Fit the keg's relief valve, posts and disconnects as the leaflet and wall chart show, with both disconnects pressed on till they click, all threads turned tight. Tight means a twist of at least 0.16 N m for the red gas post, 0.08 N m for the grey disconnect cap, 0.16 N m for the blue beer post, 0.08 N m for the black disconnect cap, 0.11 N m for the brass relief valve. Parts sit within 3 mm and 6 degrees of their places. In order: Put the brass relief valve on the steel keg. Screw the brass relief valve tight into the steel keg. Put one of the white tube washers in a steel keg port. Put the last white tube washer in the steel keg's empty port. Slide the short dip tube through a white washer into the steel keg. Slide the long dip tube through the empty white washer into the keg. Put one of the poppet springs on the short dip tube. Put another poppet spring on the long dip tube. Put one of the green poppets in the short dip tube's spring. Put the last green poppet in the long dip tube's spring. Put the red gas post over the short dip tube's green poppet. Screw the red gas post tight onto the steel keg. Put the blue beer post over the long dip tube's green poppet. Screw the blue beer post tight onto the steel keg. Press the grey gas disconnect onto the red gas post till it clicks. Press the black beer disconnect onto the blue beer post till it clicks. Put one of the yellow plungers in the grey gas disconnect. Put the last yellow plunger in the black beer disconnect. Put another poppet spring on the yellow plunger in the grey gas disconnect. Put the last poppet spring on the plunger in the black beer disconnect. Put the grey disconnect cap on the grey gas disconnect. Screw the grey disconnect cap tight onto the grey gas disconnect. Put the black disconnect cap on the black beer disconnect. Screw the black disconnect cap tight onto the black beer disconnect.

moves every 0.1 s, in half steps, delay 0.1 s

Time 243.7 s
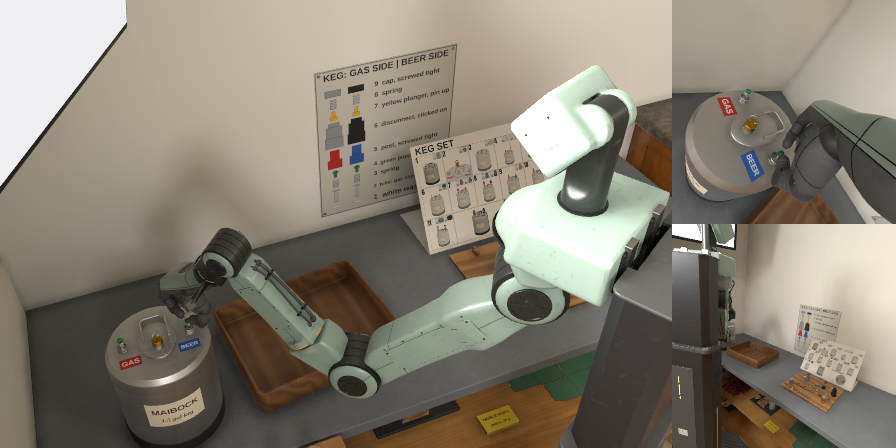C540 R416773504500600500418500558005t522538629i524574631m508552588r487549578e501777474

hold
hold
R506484508
R514470521500498500500
R528478541
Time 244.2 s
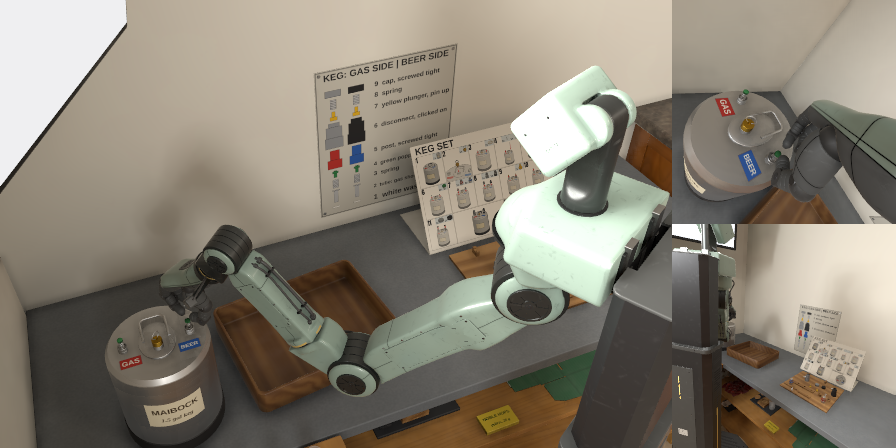C540 R417770506500600500418500557005t522538629i524574631m508552589r487549579e500776476

R540494557
R537502552
R523500537
R511500518
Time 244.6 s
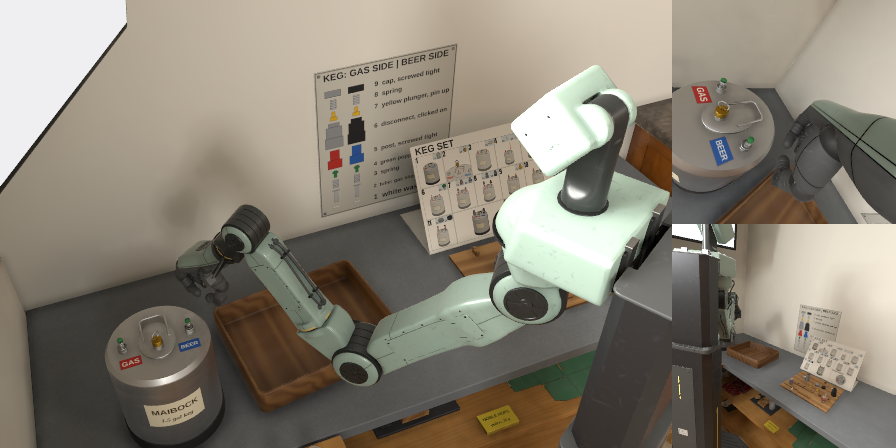C540 R424769516500600500418500557005t522538629i524574631m508552589r487549579e503777481

hold
hold
hold
Rt500500501i499502502m500500501
Rt500492510i498512512m499501510
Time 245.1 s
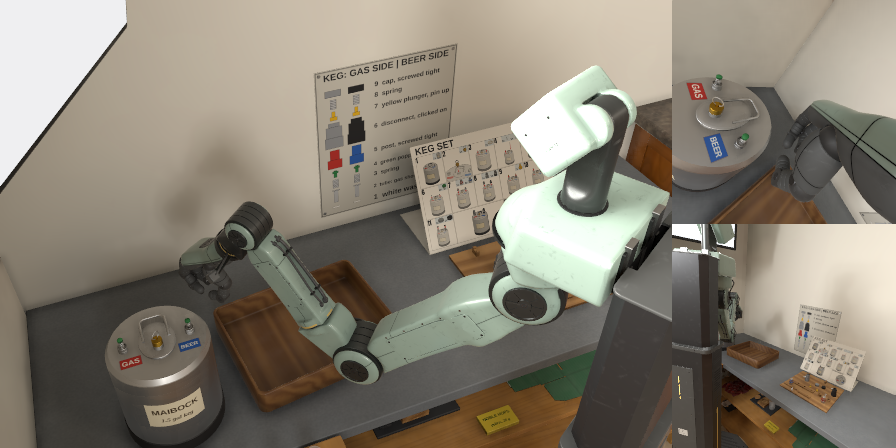C540 R425769517500600500418500557005t522538629i524574631m508552589r487549579e504777482

Rt500474519i500529519m498515539
Rt499458517i504542514m497548555
Rt498460508i508536505m499563545
Ri507516500m502550518
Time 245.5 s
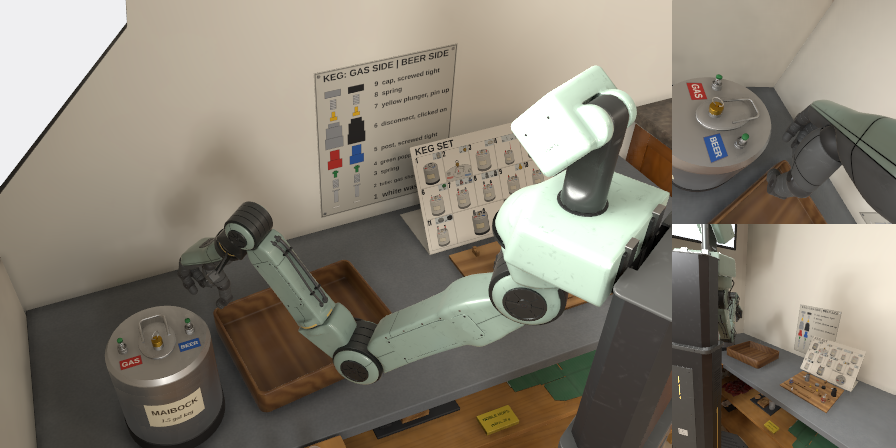C540 R425769517500600500418500557055t522513648i524605650m506568631r487549579e504777482

Rt498490498i504506499m503529502
Rt499497499i501503499m502514499
Rm501507500
hold
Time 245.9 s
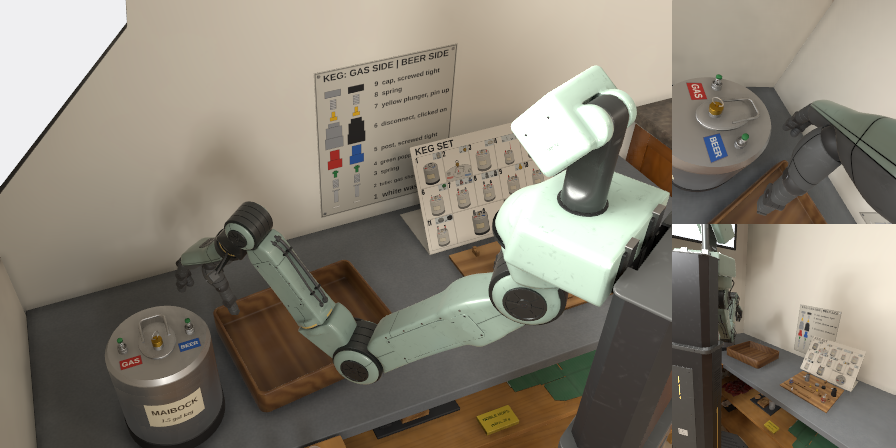C540 R425769517500600500418500557115t520488648i530624649m508623649r487549579e504777482

hold
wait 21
R517498523t500506501i500495501m500498500
R538498548t500509501i500492501m500494500
R555500568t500511501i500490501m500491500
